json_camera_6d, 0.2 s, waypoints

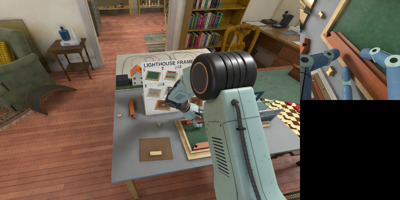R 296 112 759, 72 47 50, -67 64 36, 37, tips 0 -29 147, 25 15 147, -21 3 143. Base. Camera 659, 0 -70 -72
{"arm": {"position": [0.296, 0.112, 0.759], "rotation": [0.153, 0.601, -0.784, -0.674, 0.644, 0.362], "gripper": 0.037, "thumb": [0.000, -0.029, 0.147], "index": [0.025, 0.015, 0.147], "middle": [-0.021, 0.003, 0.143]}, "base": [0.000, 0.000, 0.000]}

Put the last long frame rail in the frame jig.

{"arm": {"position": [0.296, 0.113, 0.761], "rotation": [0.154, 0.594, -0.790, -0.674, 0.647, 0.356], "gripper": 0.050, "thumb": [0.000, -0.029, 0.147], "index": [0.026, 0.015, 0.147], "middle": [-0.035, 0.022, 0.148]}, "base": [0.000, 0.000, 0.000]}
